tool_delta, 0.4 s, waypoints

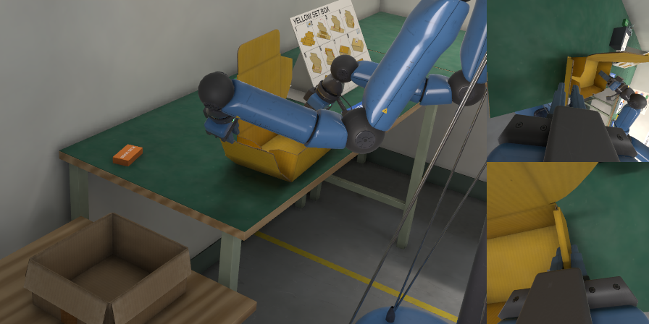R 237 828 1853, -38 90 21, 52 2 85, 15. L 24 703 1502, 17 73 66, 43 -65 62, 14. Base. Camera 870, 4 46 89, 100 -8 0

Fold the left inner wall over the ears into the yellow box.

R499502505499499499485 L501446526476483493500 B500500500
